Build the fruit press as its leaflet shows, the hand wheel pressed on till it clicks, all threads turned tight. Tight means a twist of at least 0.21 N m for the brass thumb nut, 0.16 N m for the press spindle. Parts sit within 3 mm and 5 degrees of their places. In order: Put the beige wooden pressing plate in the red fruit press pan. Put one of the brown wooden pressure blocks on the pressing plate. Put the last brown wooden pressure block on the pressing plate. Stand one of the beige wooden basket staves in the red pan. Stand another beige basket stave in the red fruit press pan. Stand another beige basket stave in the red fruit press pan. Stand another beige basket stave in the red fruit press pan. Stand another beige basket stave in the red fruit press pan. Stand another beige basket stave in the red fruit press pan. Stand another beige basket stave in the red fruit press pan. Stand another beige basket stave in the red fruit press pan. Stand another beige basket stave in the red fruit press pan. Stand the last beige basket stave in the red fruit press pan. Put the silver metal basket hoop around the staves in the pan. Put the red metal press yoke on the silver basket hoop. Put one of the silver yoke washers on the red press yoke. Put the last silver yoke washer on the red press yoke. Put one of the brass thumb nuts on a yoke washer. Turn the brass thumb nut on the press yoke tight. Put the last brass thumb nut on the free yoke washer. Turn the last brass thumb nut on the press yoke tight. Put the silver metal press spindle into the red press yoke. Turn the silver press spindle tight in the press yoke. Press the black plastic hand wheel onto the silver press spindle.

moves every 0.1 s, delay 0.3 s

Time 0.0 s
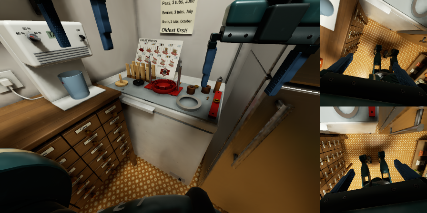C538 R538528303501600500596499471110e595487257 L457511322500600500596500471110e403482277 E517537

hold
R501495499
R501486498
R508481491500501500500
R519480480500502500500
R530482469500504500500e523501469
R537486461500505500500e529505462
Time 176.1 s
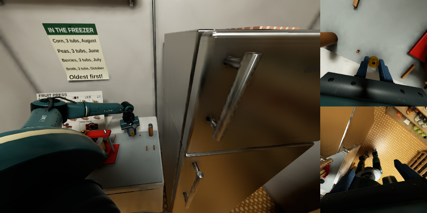C534 R571522259500600500578500437110e608494200 L451637378500600500407500463028e403554326 E534534

L483450472499468500500
L479454466499462500500
L478458464499459500500e475488465
L478460464499458500500e478492464
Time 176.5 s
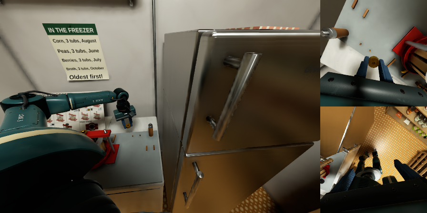C534 R571522259500600500578500437110e608494200 L447612372500600501420501439028e393545316 E534534

L479463465499460500500e481494464
L481467468499463500500e485495467
L484481474499470500500
L489495482499479500500
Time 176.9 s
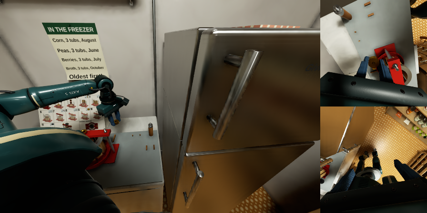C534 R571522259500600500578500437110e608494200 L437593356500600501470501405028e384540300 E534534

L495509491499489500500
L498516497500496500500
L499512500
hold
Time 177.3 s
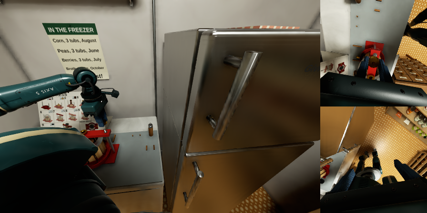C534 R571522259500600500578500437110e608494200 L432586346500600501507501400028e380539292 E534534

hold
hold
L501502500
L501505500
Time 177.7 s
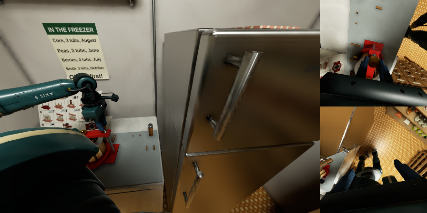C534 R571522259500600500578500437110e608494200 L431591346500600501511501401028e380538290 E534534

L500506500
L500506500
L500507500
L500508500
L500507500
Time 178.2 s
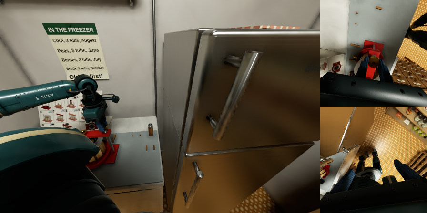C534 R571522259500600500578500437110e608494200 L431593346500600501511501401028e380538291 E534534

L500506500
hold
hold
hold
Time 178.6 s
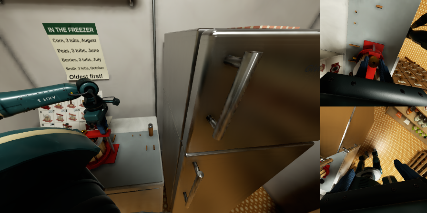C534 R571522259500600500578500437110e608494200 L431596345500600500511500401028e380538291 E534534

L500502500500523500500
L500502500500546500500e500502500
L500502500500554500500
L500502500500555500500
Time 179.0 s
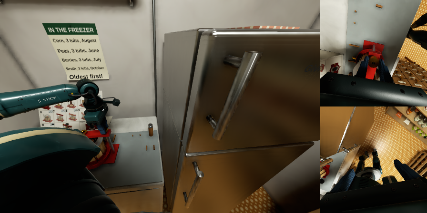C534 R571522259500600500578500437110e608494200 L431596346500600501498500400028e380538291 E534534

L500502500500555501500e500503501
L500502500500555501500
L500502500500555500500
L500502500500555500500
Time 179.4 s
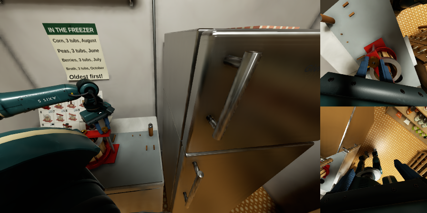C534 R571522259500600500578500437110e608494200 L431597346500600501425500434028e380539291 E534534

L500502500500555501500e501502502
L500502500500555501500
L500502500500555500500
L500502500500556500500e501501501
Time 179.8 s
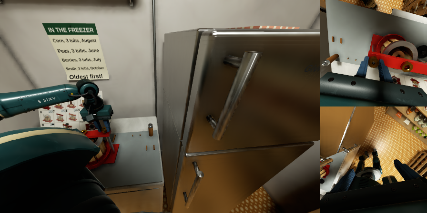C534 R571522259500600500578500437110e608494200 L431597346500600501401500510028e380539291 E534534

L500502500500555501500
L500502500500555501500
L500502500500556500500e501502501
L500502500500556500500
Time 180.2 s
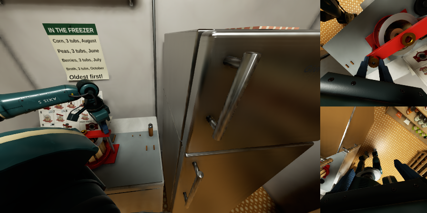C534 R571522259500600500578500437110e608494200 L431597346500600501432499574028e380539291 E534534

L500502500500555500500
L500502500500555500500
L500502500500555501500e501502502
L500502500500555501500
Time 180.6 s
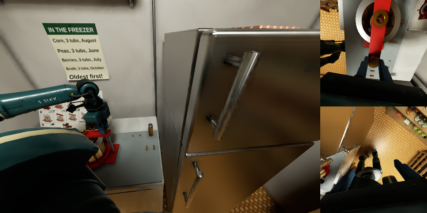C534 R571522259500600500578500437110e608494200 L431597346500600501519499598028e380539291 E534534

L500502500500555500500
L500502500499555500500e501502502
L500502500500556501500
L500502500500556501500
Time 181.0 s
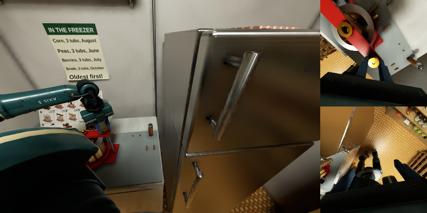C534 R571522259500600500578500437110e608494200 L431597346500600501585499553028e380539291 E534534

L500502500500555500500
L500501500500551501500e501503502
L500501500500532501500
L500501500500512500500
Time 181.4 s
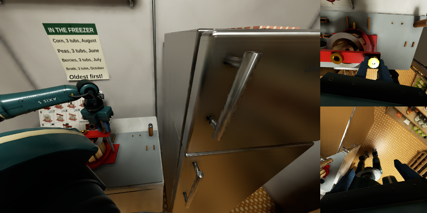C534 R571522259500600500578500437110e608494200 L431597346500600501596500472027e380539290 E534534

hold
hold
L500502500500501500510
L500502500500501500509
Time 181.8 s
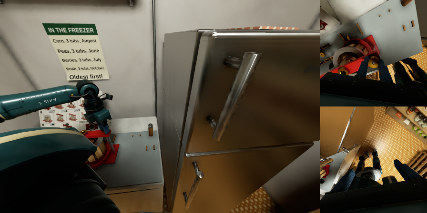C534 R571522259500600500578500437110e608494200 L431597346500600501585500447027e380540290 E534534

hold
hold
L500499500500496500500
L500499500500476500500
L500500500500454500500
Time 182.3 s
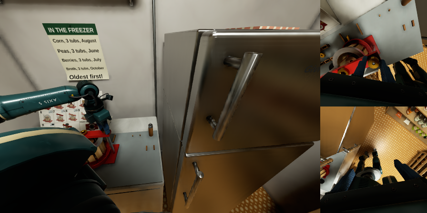C534 R571522259500600500578500437110e608494200 L431598345500600501584500446036e380540290 E534534

L500500500500445500500e501501502
L500500500500443500500
L500500501500442499500
L500500500500443499500
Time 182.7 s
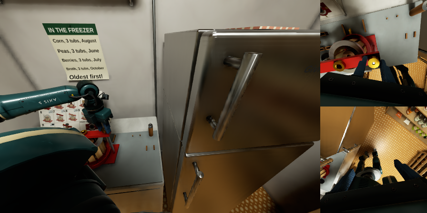C534 R571522259500600500578500437110e608494200 L431598345500600501598500479036e380539290 E534534

L500499500500443500500e499501499
L500500500500444500500
L500500500500443499500
L500500500500443499500e499501498
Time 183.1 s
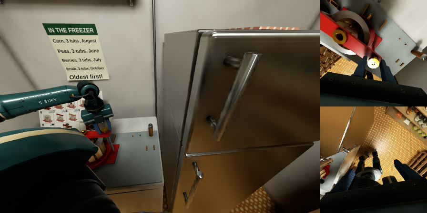C534 R571522259500600500578500437110e608494200 L431598346500600501579500561036e380539291 E534534

L500499500500443500500
L500499500500443500500
L500500500500443500500
L500500500500443500500e500502501
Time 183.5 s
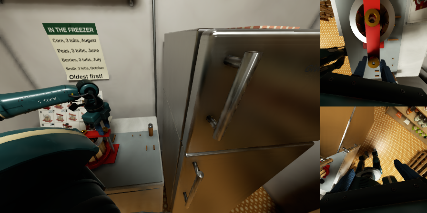C534 R571522259500600500578500437110e608494200 L431597346500600500494500600036e380539291 E534534

L500500500500444500500
L500500500500443500500
L500500500500443500500
L500500500501443500500e499501498
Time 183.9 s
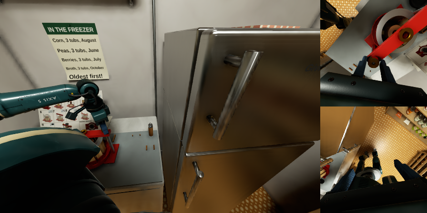C534 R571522259500600500578500437110e608494200 L431597346500600500420500560036e380539291 E534534

L500500500500443500500
L500500500500443499500
L500500500500443500500e499500499
L500500500500442500500
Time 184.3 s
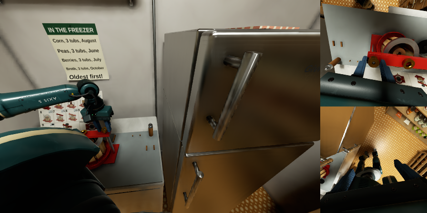C534 R571522259500600500578500437110e608494200 L431597345500600501402500478036e380538291 E534534

L501499500500443500500
L500500500500443500500e500501501
L500500500500443500500
L500500500500446499500
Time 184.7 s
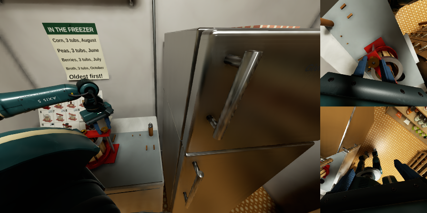C534 R571522259500600500578500437110e608494200 L431596346500600501453500412036e380538291 E534534

L500500500500460499500
L500500500500476500464
L500500500500489500500
L500500500500496500500
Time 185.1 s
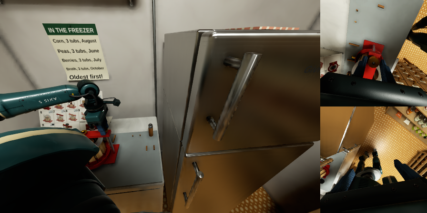C534 R571522259500600500578500437110e608494200 L431597346500600501532500405036e380538291 E534534

hold
L500500500500505500500
L500500500500525500500e500503500
L500500500500546500500
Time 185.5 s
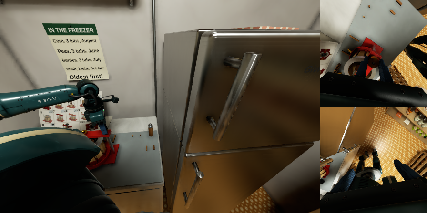C534 R571522259500600500578500437110e608494200 L431597346500600501547500412029e380538291 E534534

L500500500500556501500
L500500500500559501500e500502501
L500500500500559500500
L500500500500558500500
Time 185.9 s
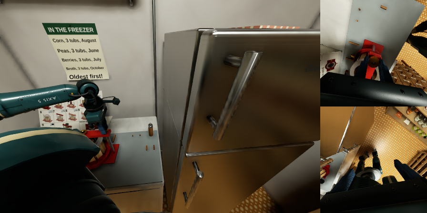C534 R571522259500600500578500437110e608494200 L431597345500600500501500400028e380538291 E534534

L500500500500558500500
L500500501500558500500e500504501
L500500501500558500500
L500500501500559500500
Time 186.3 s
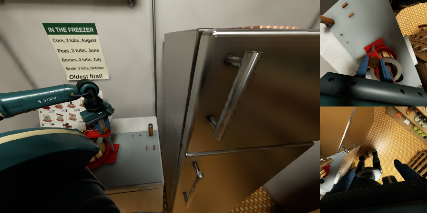C534 R571522259500600500578500437110e608494200 L431597345500600500423500436028e380538291 E534534

L500500501501559501500
L500500501501559500500e500501499
L500500501500559500500
L500500501500558501500
